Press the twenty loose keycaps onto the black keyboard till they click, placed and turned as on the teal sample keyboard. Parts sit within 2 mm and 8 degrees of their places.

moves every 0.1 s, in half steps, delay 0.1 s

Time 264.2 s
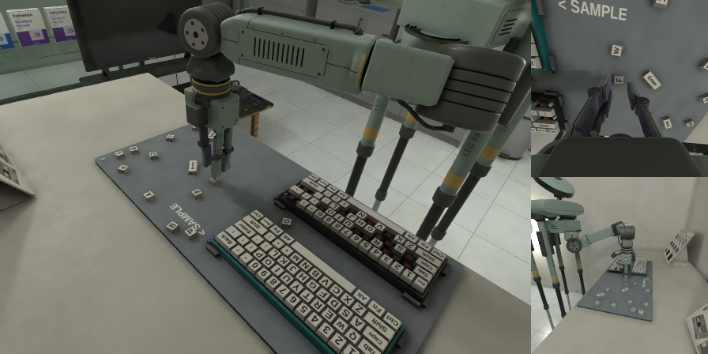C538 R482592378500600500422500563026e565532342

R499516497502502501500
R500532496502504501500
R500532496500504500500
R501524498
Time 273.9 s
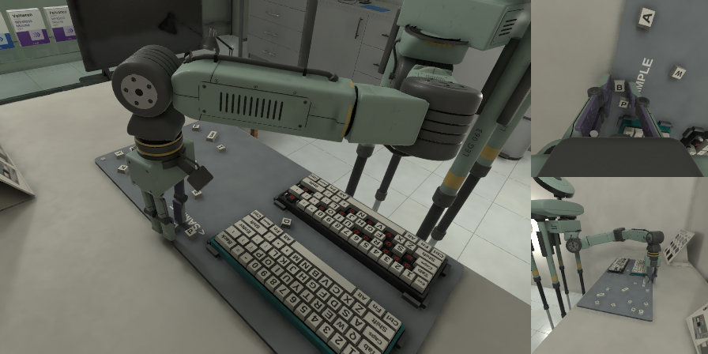C538 R467599344500600500555500584026e557543342

R500500500500500500487
hold
hold
hold
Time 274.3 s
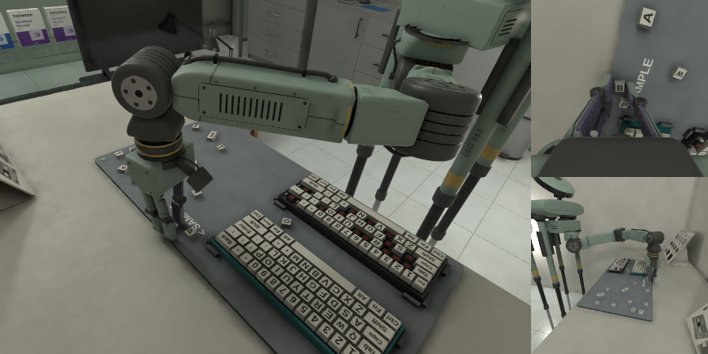C538 R467599344500600500555500584016e557543342

hold
hold
R504478500
R513458501500496500500e513472501
R537454502500484500500
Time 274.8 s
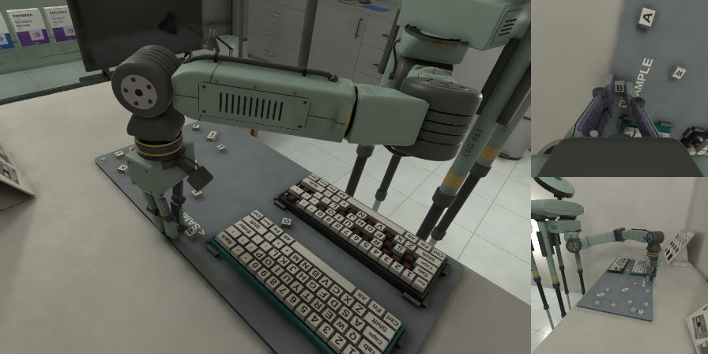C538 R468596344500600500555500584016e559540342

R564462501500470500500
R590478502500460500500e590474479
R610490504500452500500e610474479
R623496504501446498500e621478484
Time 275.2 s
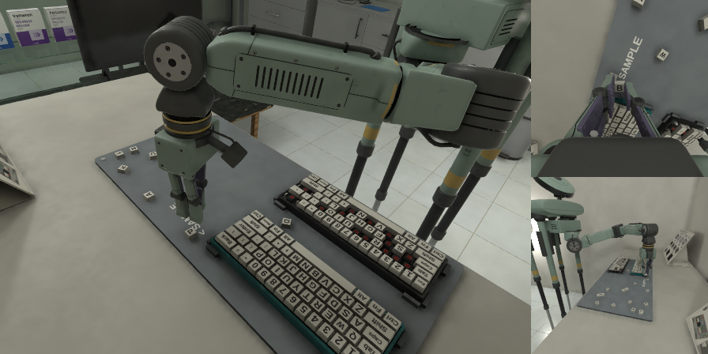C538 R487589345499600499528501596016e577534338

R622500506503446499500e618482492
R621502505503446499500e620482502
R623500504501446498500e621480512
R621502505501446498500e619498516
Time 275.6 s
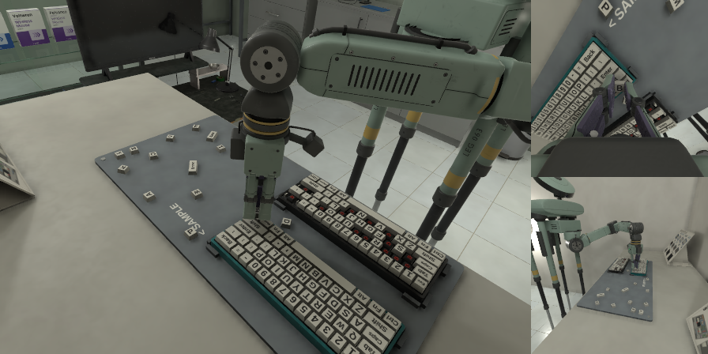C538 R514589346499600499488501599016e604530338

R621502505501446498500e617522516
R622502503503446499500e619518529
R620502502503446499500
R605504503501454498500
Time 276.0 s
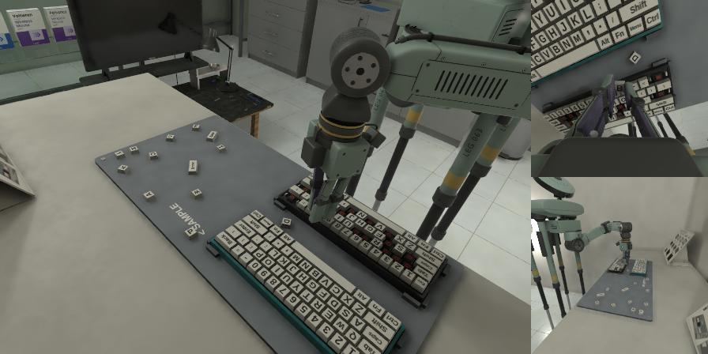C538 R540590347499600499450500587016e630533345

R589504504501462498500
R564502504501472498500e558496539
R543502501501480498500e539494528
R521502500501490498500
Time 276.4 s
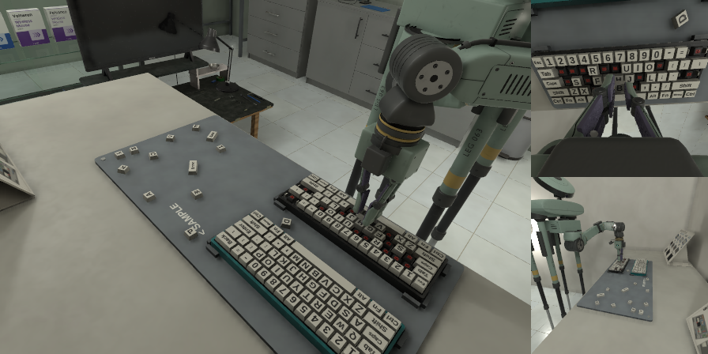C538 R555590348499600499432500573016e645532354

hold
hold
hold
hold
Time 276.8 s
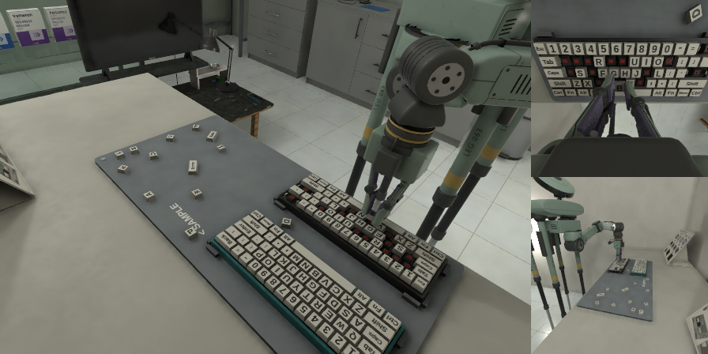C538 R555590348500600500431500572016e645532354

R500506500
R501512498
R501512498
R502510501
R502506501
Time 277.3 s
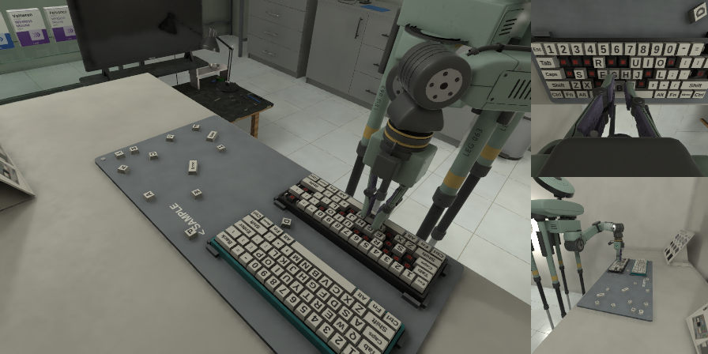C538 R556593348500600500431500572016e646534354

R500504500500500500505
hold
hold
hold
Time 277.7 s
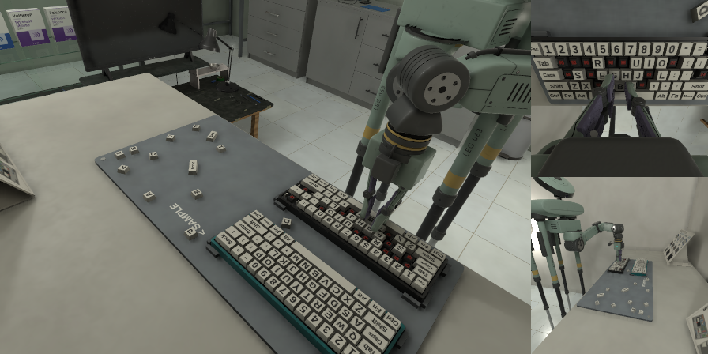C538 R555593347500600500431500572021e646534354

hold
R500494500
R500490500500500500479
hold
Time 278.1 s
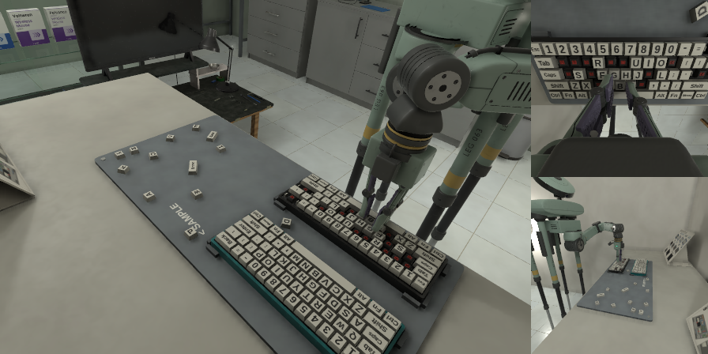C538 R556592348500600500431500572020e646534354

R500498500
hold
hold
hold
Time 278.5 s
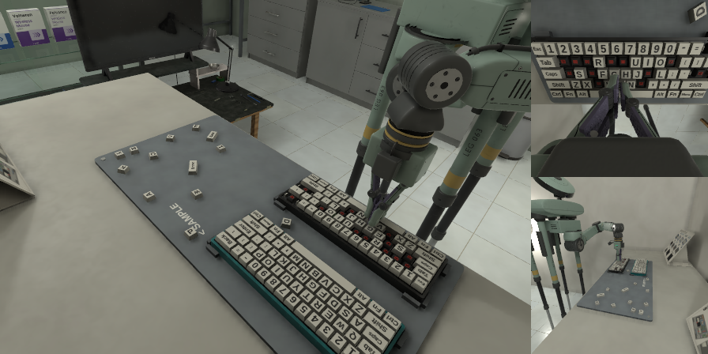C538 R556592348500600500431500572000e646533354

R500502500
R500510500
R500518500
R500520500
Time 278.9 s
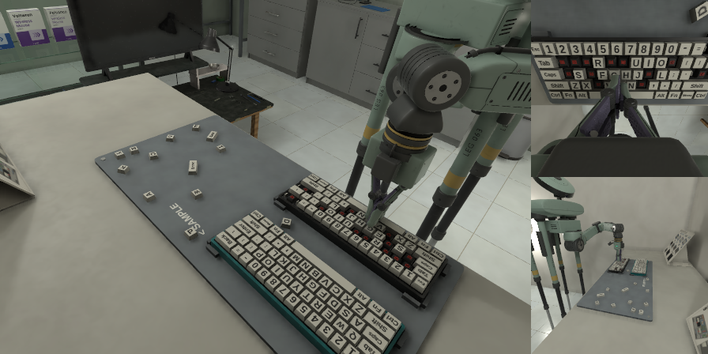C538 R556594348500600500431500572000e646534353

R500520500
R500522500
R500526500
R500528500
